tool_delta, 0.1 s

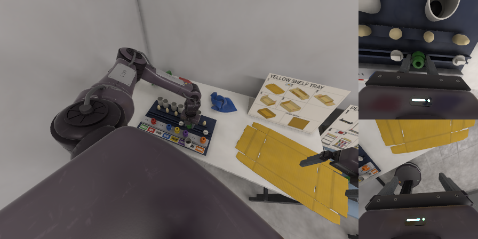R 447 401 49, 0 100 0, 72 0 -69, 110. L 65 693 401, 0 100 0, 92 0 -39, 37. Base. Head 44 57. Camera 1541, 0 84 54, 100 0 0

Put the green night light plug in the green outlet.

R500500500 L500500497500500500491 B500500500 E499500
